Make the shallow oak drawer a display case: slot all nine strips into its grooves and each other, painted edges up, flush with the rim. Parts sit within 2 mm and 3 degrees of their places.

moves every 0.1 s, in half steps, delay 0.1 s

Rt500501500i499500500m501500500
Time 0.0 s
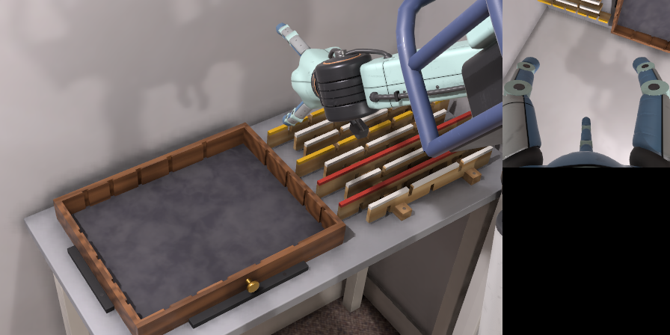C544 R529692504490554583401503486142t500418647i571541647m429541647e611626421

R506502500498502499500t500512500i490494500m510494500
R516506502496504499500
R530510504492506498500t500510499i491495499m509495499
R543514504488508497500t500507499i491495499m509495499
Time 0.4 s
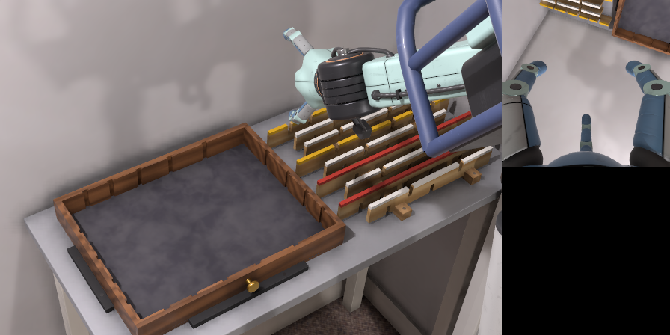C544 R533693505492557582401504488124t500430647i560535647m440535647e612625421

R551516502486510498500t500506500i490495500m510495500
R560518500482512497500t500505500i490494500m510494500
R563520499480512498500t500506500i489494500m511494500
R562520494479512500500t500507500i490494500m510494500
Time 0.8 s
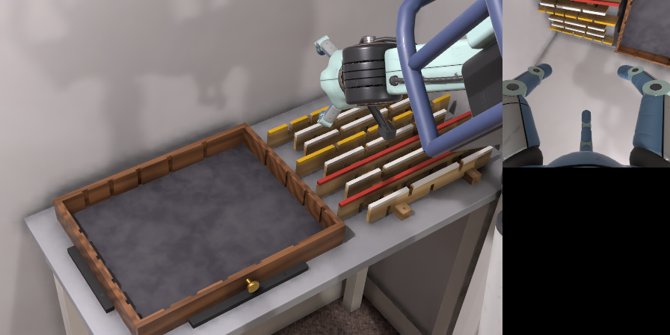C544 R546698505500567574400504496100t500438646i548528647m451528647e617625417

R558518491481512501500t500508500i490494500m510494500
R555516488481512501500t500508500i490494500m510494500
R549516487481512503500t500509500i490494500m510494500
R546516486482510505500t500509500i490494500m510494500
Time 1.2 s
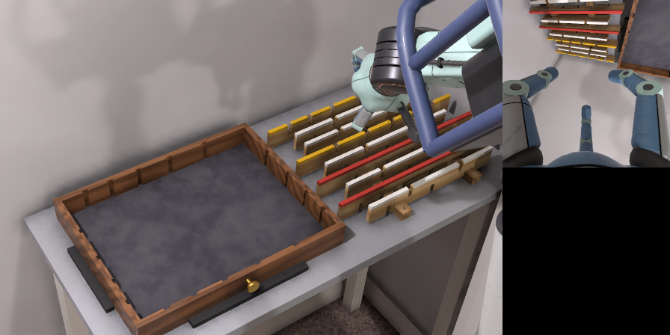C544 R557701503504576565400503503078t500446646i538522647m462522647e620625412

R542512483484508506500t500511500i490494500m510494500
R540510482485508508500t500512500i490494500m510494500
R536510481485508508500t500512500i489494500m511494500
R533508480485508510500t500512500i489494500m511494500
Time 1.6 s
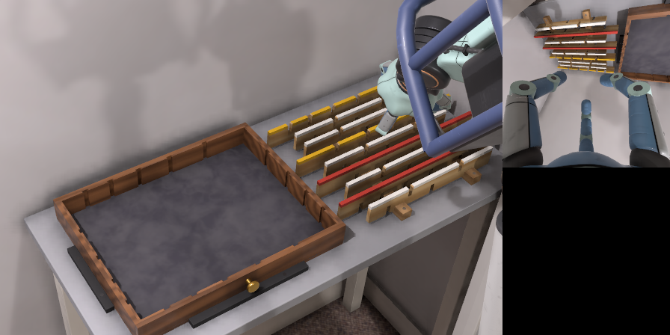C544 R567705498503584554401497510048t500462647i525514647m475514647e623626404

R526506480487508511500t500512500i494496500m506496500
R524504482489508511500t500512500i495497500m505497500
R524504482490506512500t500512500i497498500m503498500
R522500481490506514500t500503498i493496497m507496497
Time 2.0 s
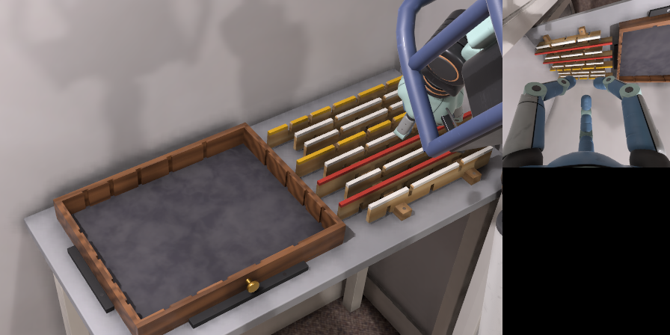C544 R573706494498588547402489516026t500477647i517510647m483510647e624627397

R517498482492506514500t500511495i482490491m518490491
R513498485494506515500t500504499i495497498m505497498
R512496487496504515500t500510497i491495495m509495495
R510494486498504516500t500498503i509505504m491505504
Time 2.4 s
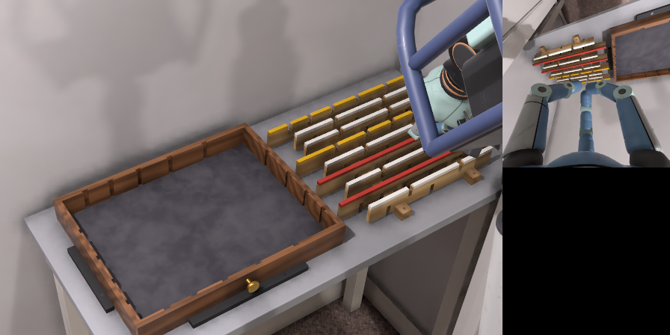C544 R576705490489590542404479521005t500485644i507504642m493504642e624629389

R508492488498504516500
R507492491499504512500t500495503
R503494497500504508500i504503502m496503502
R501496498500502508500
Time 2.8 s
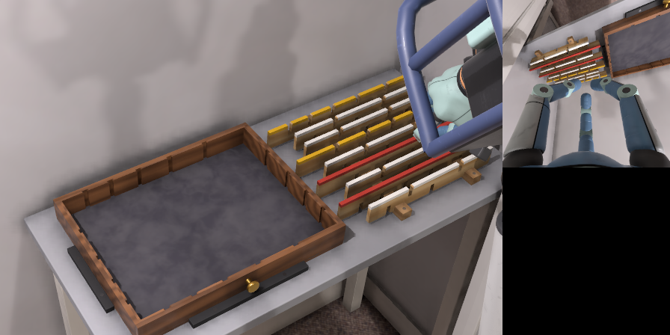C544 R577704489483589542407471523019t500482646i515508646m485508646e623630384

R502496499
hold
R500500500
hold
hold
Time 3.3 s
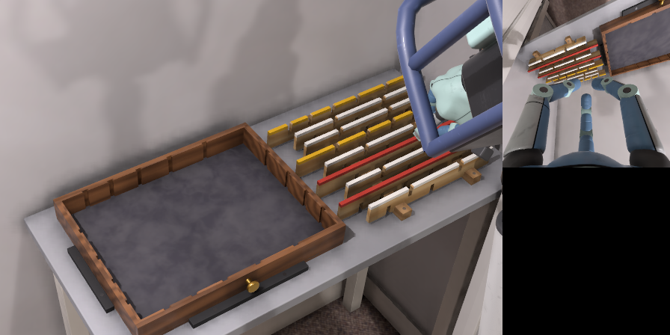C544 R577703488480588542408468524021t500482647i516509646m484509646e622631382

B505500500
B518500500
B533500500
R493502509500500500500 B541499500
B538499500
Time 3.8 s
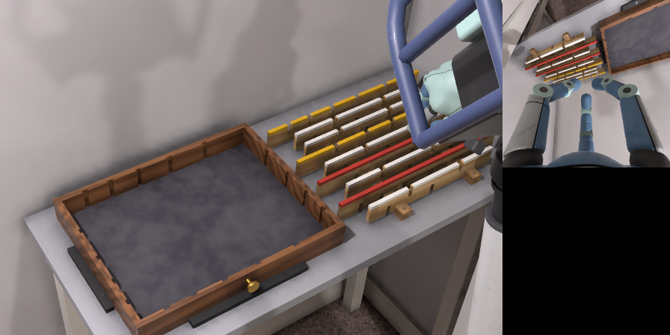C544 R574703493480588543408468524021t500482647i516509646m484509646e618631388

B524500500
hold
hold
R504498495
